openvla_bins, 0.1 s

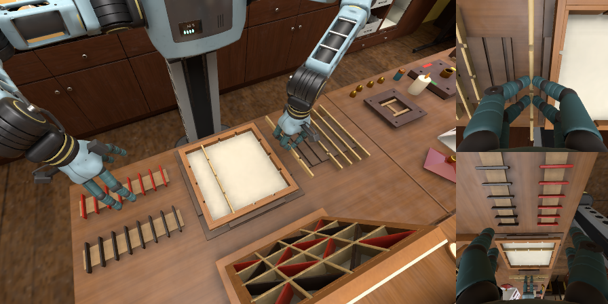R -256 59 507, 29 43 86, -41 -76 51, 112, tips 19 -66 131, 19 66 131, -19 66 131, -19 -66 131. L 187 -31 680, 2 56 83, -91 35 -21, 0, tips 19 7 130, 19 -9 131, -19 -8 131, -19 7 131. Base. Camera 622, -1 -56 -83

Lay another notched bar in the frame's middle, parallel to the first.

128 128 128 128 128 128 255 128 128 128 128 128 128 128 128 128 128 128 128 113 133 125 128 128 128 0 128 128 128 128 128 128 128 128 128 128 128 128 128 128 128
